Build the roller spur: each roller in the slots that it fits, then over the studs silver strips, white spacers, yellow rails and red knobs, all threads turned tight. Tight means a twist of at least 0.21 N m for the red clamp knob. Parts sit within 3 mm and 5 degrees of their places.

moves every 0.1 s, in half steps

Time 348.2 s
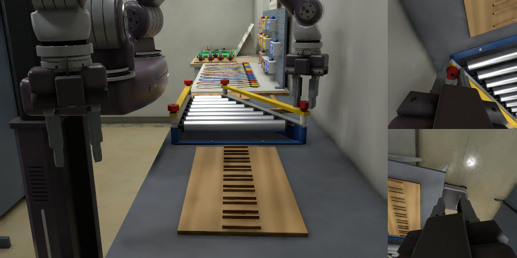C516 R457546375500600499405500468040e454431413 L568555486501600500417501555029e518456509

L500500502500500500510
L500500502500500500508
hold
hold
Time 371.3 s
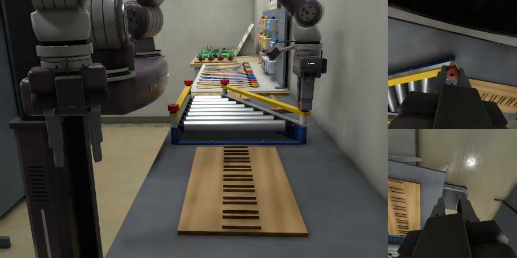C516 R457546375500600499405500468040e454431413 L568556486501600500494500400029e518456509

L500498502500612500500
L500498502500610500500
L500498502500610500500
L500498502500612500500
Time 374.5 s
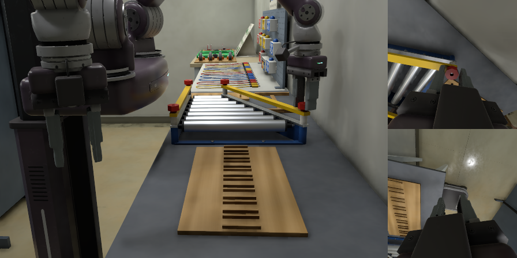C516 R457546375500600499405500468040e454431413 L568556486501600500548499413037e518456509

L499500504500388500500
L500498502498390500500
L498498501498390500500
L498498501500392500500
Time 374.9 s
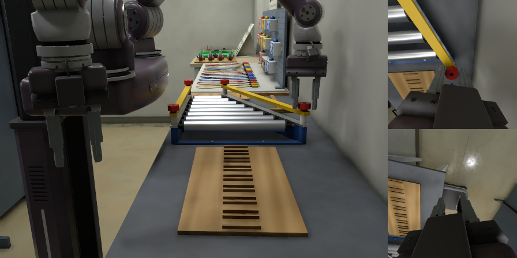C516 R457546375500600499405500468040e454431413 L568556486501600500597499477037e518456509

L498498501500406500500
L500498502500428500500
L499498504500462500500
hold
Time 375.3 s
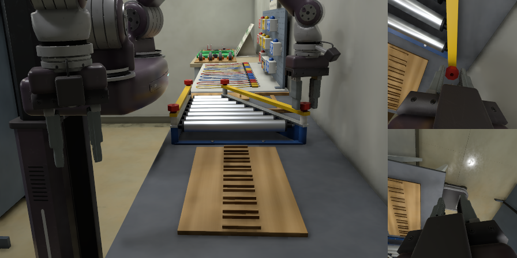C516 R457546375500600499405500468040e454431413 L568556486500600500598500519037e518457508

L498498501
hold
L498498501498500500463
hold
L500498502500500500500
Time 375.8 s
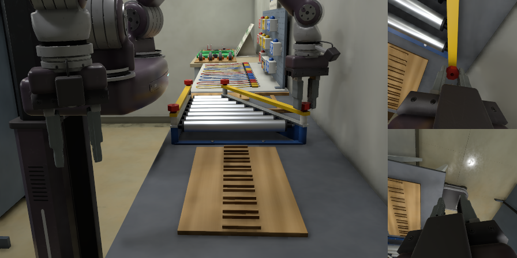C516 R457546375500600499405500468040e454431413 L568556486501600500598499519029e518456509

hold
L500498502500510500500
L500498502500540500500
L500498502500572500500
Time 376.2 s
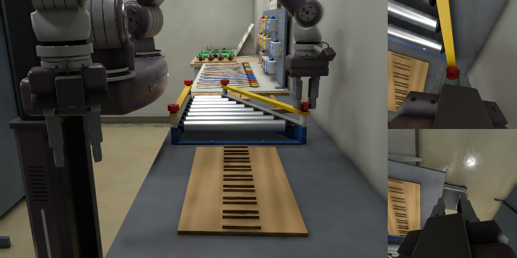C516 R457546375500600499405500468040e454431413 L568556486500600500600500499029e518456508

L500498502500594500500
L500498502500606500500
L500498502500610500500
L500498502500612500500
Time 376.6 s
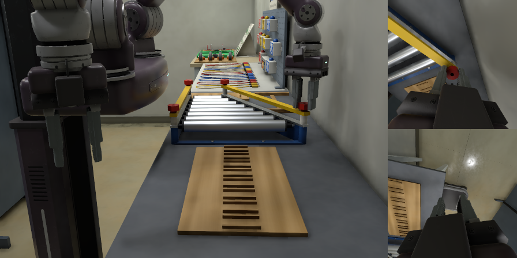C516 R457546375500600499405500468040e454431413 L568556486501600500577500436029e518456508

L500498502500612500500
L500498502500612500500
L500498502500612500500
L500498502500612500500
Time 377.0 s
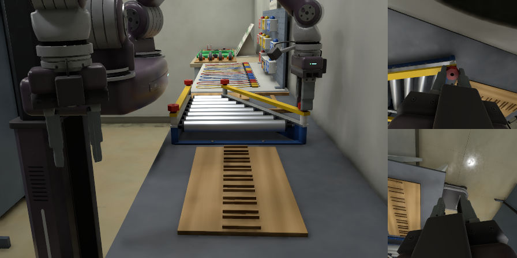C516 R457546375500600499405500468040e454431413 L568556486501600500494500400029e518456508

L500498502500612500500
L500498500500612500500
L500498500500612500500
L500498500500612500500
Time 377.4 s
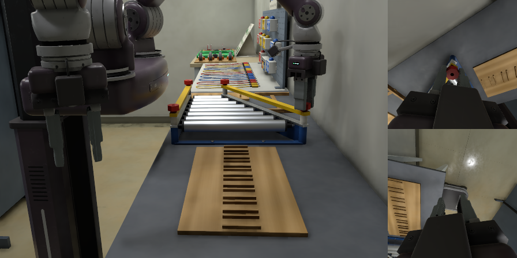C516 R457546375500600499405500468040e454431413 L568556486501600500429500430029e518456509

L500498500500612500500
L500498500500612500500
L500498500500612500500
L500498500500606500500
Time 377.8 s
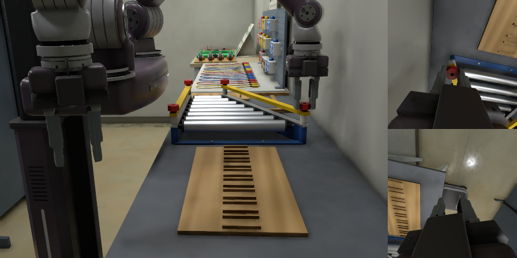C516 R457546375500600499405500468040e454431413 L568556486501600500401501516029e518456509

L500498500500592500500
L498498500500572500500
L498498500500538500500
L498498500500512500500
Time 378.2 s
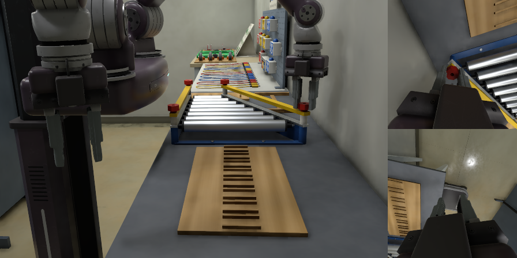C516 R457546375500600499405500468040e454431413 L568556486500600500417501555029e518456509

hold
hold
L498498500500498500510
L498498500500498500508
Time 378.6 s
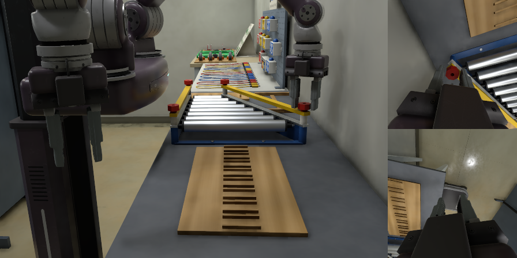C516 R457546375500600499405500468040e454431413 L568556486501600500417501555039e518456509

hold
hold
L499500504500490500500
L499500504500460500500
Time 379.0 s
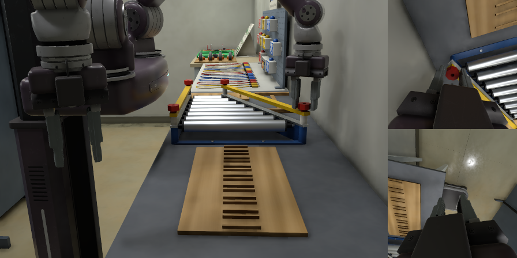C516 R457546375500600499405500468040e454431413 L568556486500600500415500553037e518457508

L498498501500428500500
L498498501500406500500
L498498501500392500500
L500498502498386500500
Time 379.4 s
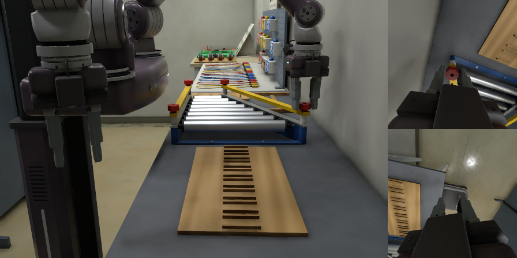C516 R457546375500600499405500468040e454431413 L568556486500600500400500490037e518457508

L500498502499386498500
L497498503500388500500
L498498501500388500500
L500498502500386500500
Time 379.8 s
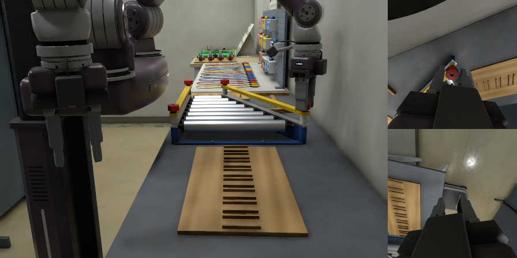C516 R457546375500600499405500468040e454431413 L568556486501600500441501419037e518456508

L500498502500386500500
L497498503498386500500
L498500501498386500500
L498498501498386500500
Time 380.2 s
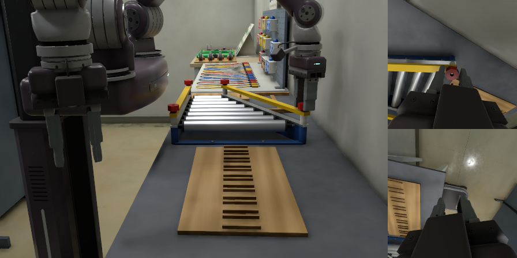C516 R457546375500600499405500468040e454431413 L568556486501600500533500406037e518456508

L500498502500392500500
L500498502500406500500
L498498501500426500500
L498498501498460500500
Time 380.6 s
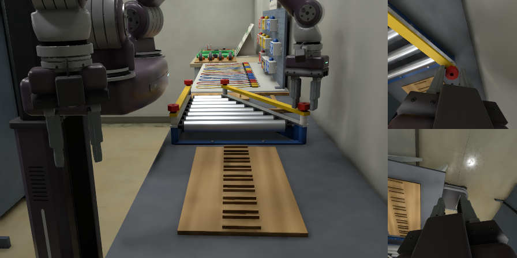C516 R457546375500600499405500468040e454431413 L568556486501600500582500443037e518457508

hold
hold
L499498504500500500463
hold
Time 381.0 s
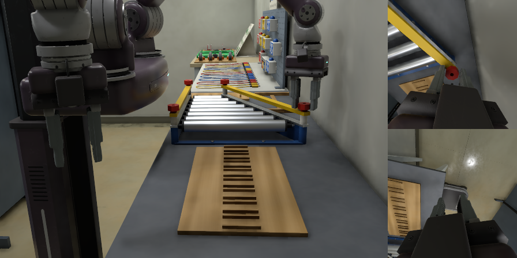C516 R457546375500600499405500468040e454431413 L568556486501600500583499445029e518456509

hold
hold
L500498502500512500500
L500500502500542500500
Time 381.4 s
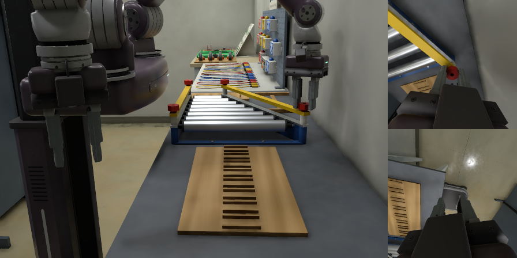C516 R457546375500600499405500468040e454431413 L568556486501600500579499439029e518456509

L500500502500574500500
L500500502500594500500
L500500502500598500500
L500500502500586500500
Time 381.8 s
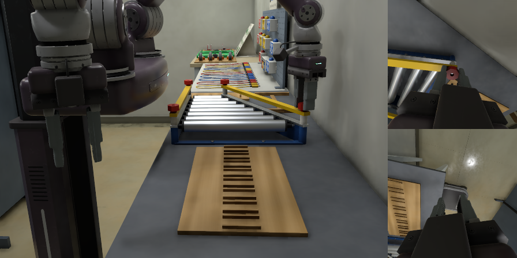C516 R457546375500600499405500468040e454431413 L568556486501600500523500403029e518457509

L500500502500572500500
L500498502500562500500
L500498502500556500500
L500498502500552500500
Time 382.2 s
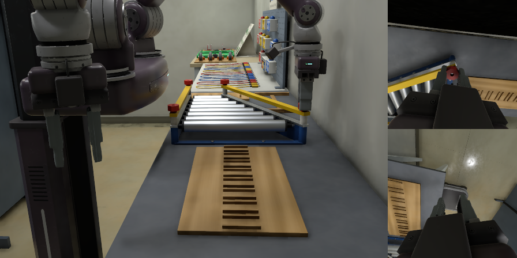C516 R457546375500600499405500468040e454431413 L568556486501600500478500402029e518456509

L500500502500552500500
L500498502500552500500
L500498502500552500500
L500498502500552500500
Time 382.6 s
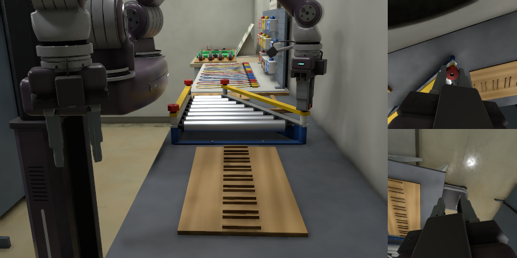C516 R457546375500600499405500468040e454431413 L568556486501600500443500418029e518457509

L500498502500554500500
L500498502500554500500
L500500502500552500500
L500500502500554500500
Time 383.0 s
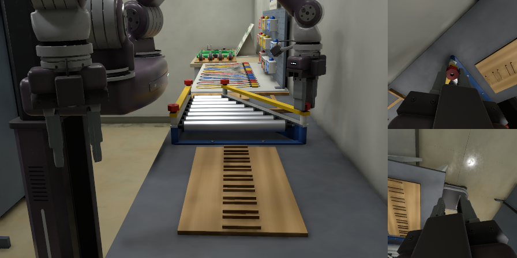C516 R457546375500600499405500468040e454431413 L568556486500600500416500446029e518457509

L500500502500550500500
L500500502500536500500
L500500502500526498500
L500498502500496500500
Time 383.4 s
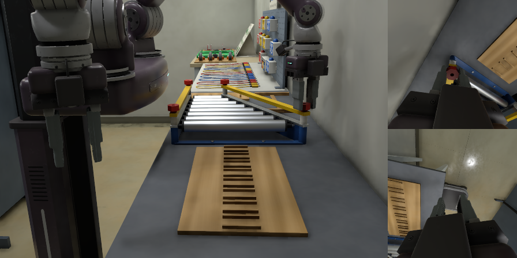C516 R457546375500600499405500468040e454431413 L568556486500600500406500466029e518457509

hold
hold
hold
hold
L500498502500496500510
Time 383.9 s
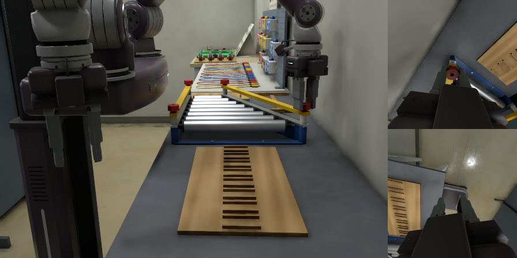C516 R457546375500600499405500468040e454431413 L568556486500600500408500462029e518457509

L500498502500496500509
hold
hold
L497496503
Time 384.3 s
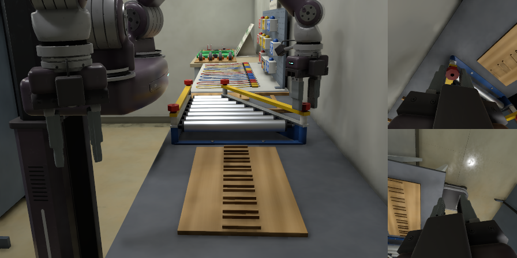C516 R457546375500600499405500468040e454431413 L568556486500600500408500460038e518457508

L493484504
L488468505
L477454511
L463446517500500500522
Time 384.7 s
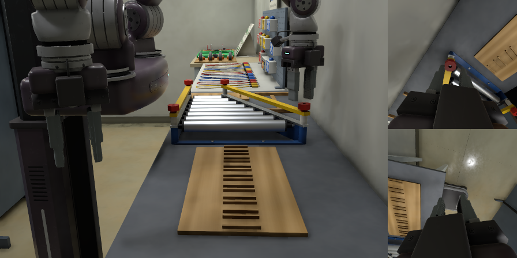C516 R457546375500600499405500468040e454431413 L565549487501600500408500460038e515452510

L451440521
L447436523
L451444521
L461456517
